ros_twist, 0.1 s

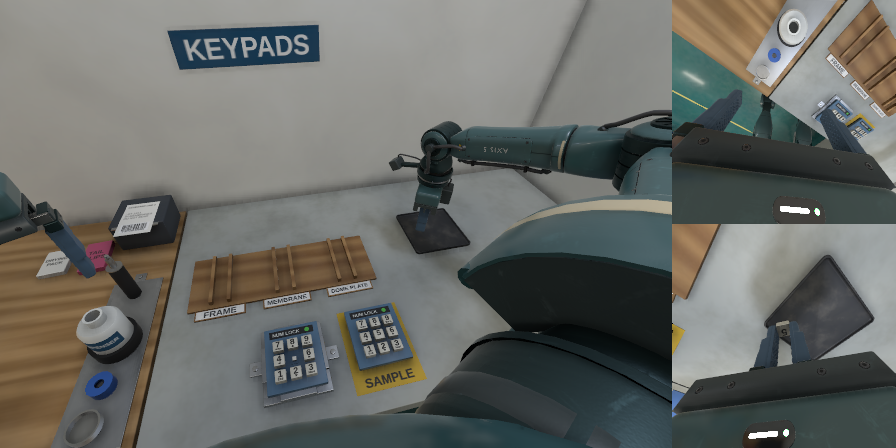R 380 -541 69, 0 -2 -100, 50 -87 1, 17. L 452 95 273, 0 0 -100, 0 -100 0, 110. Base. Head -39 42. Camera 95 -52 541, 58 -46 -67, -62 -78 0

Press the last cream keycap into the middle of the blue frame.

right_twist: {linear: {x: -0.048, y: 0.279, z: -0.002}, angular: {x: 0.00, y: 0.01, z: 1.50}}
right_gripper: {position: 0.009}
left_twist: {linear: {x: 0.000, y: 0.000, z: 0.000}, angular: {x: 0.00, y: 0.00, z: 0.00}}
left_gripper: {position: 0.110}
cmd_vel: {linear: {x: 0.000, y: 0.000}, angular: {z: 0.00}}
head: {pan: 0.00, tilt: 0.00}
